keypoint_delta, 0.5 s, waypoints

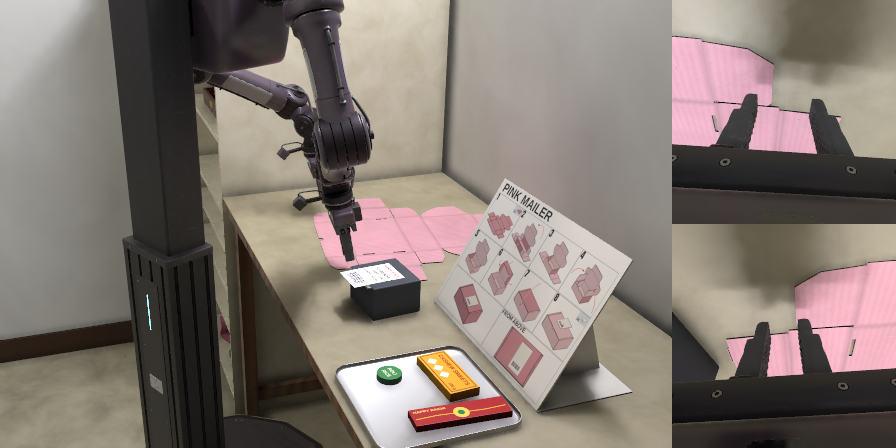R 25 778 1696, 17 99 2, -16 0 99, 25. L -36 778 2072, 17 99 3, -16 0 99, 48. Base. Camera 827, 0 38 92, 100 0 0

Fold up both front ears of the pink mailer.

R500533500496501525504501477 L502533498508500454492501548 B500500500
